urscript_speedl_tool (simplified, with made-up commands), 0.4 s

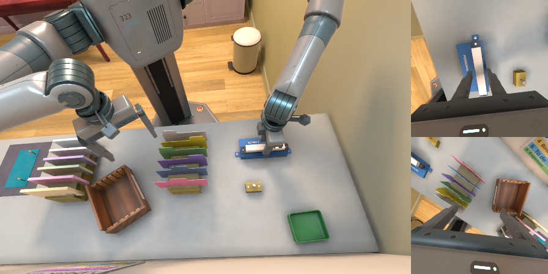R -269 514 254, 0 100 0, -86 0 -51, 128. L 158 722 326, 0 100 0, 3 0 -100, 44. Base. Camera 789, -9 88 46, 100 10 0

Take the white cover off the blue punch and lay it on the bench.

right: speedl(in_tool([0.000, 0.001, 0.000, 0.00, 0.00, 0.00]), a=5)
right: rq_move(0)
left: speedl(in_tool([0.002, 0.001, -0.005, 0.00, 0.00, 0.00]), a=5)
left: rq_move(253)
set_base([0.000, 0.000, 0.000])
